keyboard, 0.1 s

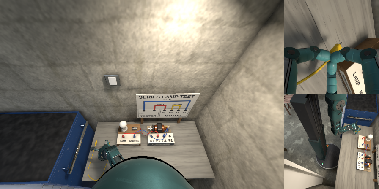R -257 903 270, -11 81 58, 77 -31 57, 2, tips 0 -11 136, 5 3 134, -10 6 136. Base. Camera 954, 0 74 67, 100 0 0

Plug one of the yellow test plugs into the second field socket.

> d7 r2 s14 k1 q7 x2 thumb 0 1 0 index -1 0 -1 middle 1 -1 -1
